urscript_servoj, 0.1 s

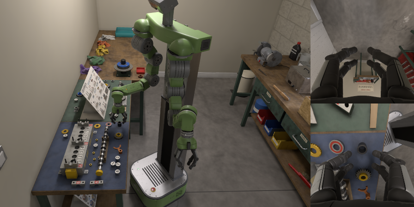R joints -8 -39 31 103 141 116 -2, 291 -169 868, 0 0 -100, -87 50 0, 49, tips 18 -32 147, 18 32 147, -18 32 146, -18 -32 146. L joints 62 -11 47 102 112 157 22, 281 570 1122, 18 33 -93, -88 47 0, 23, tips 19 19 147, 18 -20 146, -18 -20 147, -18 20 147. Torso joints 846. Base. Camera 850 1095 2023, -47 -67 -58, -84 54 5
servoj([-0.1326, -0.6816, 0.5331, 1.8051, 2.4614, 2.0324, -0.0286]) # right
rq_move(157) # right
set_thumb([0.018, -0.032, 0.147]) # right
set_index([0.018, 0.032, 0.147]) # right
set_middle([-0.018, 0.032, 0.146]) # right
set_ring([-0.018, -0.032, 0.146]) # right
servoj([1.0770, -0.1907, 0.8288, 1.7721, 1.9628, 2.7372, 0.3917]) # left
rq_move(209) # left
set_thumb([0.019, 0.019, 0.147]) # left
set_index([0.018, -0.020, 0.146]) # left
set_middle([-0.018, -0.020, 0.147]) # left
set_ring([-0.018, 0.020, 0.147]) # left
set_torso([0.846])
set_base([0.000, 0.000, 0.0000])

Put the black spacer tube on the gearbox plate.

servoj([-0.1332, -0.6462, 0.4839, 1.7581, 2.4995, 1.9569, 0.0202]) # right
rq_move(156) # right
set_thumb([0.018, -0.033, 0.147]) # right
set_index([0.018, 0.033, 0.147]) # right
set_middle([-0.018, 0.033, 0.146]) # right
set_ring([-0.018, -0.033, 0.147]) # right
set_thumb([0.019, 0.019, 0.146]) # left
set_index([0.018, -0.019, 0.146]) # left
set_ring([-0.018, 0.021, 0.147]) # left
